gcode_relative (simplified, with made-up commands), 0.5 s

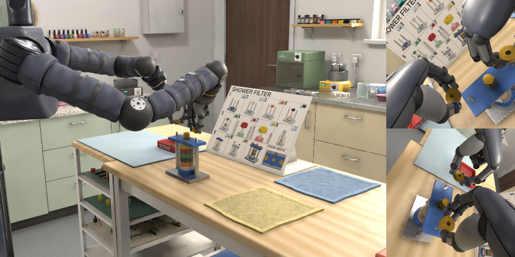R 578 -47 1033, 0 0 -100, -25 97 0, 21, tips 15 29 124, 24 66 125, 6 65 124, -10 42 56, -22 42 51. L 530 64 1042, 0 0 -100, -97 -26 0, 20, tips 15 -29 124, 24 -63 125, 6 -65 125, -11 -43 56, -22 -42 51. Base. Camera 290 -1450 1370, 19 96 -23, 98 -20 -2

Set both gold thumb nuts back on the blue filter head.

T1 G91 G1 X-0.9 Y1.1 Z-6.8 A0.0 B0.0 C0.0 S5.6
T2 G91 G1 X-1.4 Y-9.3 Z-17.6 A-0.1 B0.0 C3.3 S4.4
T2 M100 (thumb) -0.1 -0.6 0.0
T2 M100 (index) 0.3 -1.9 0.1
T2 M100 (middle) -0.5 -0.1 0.1
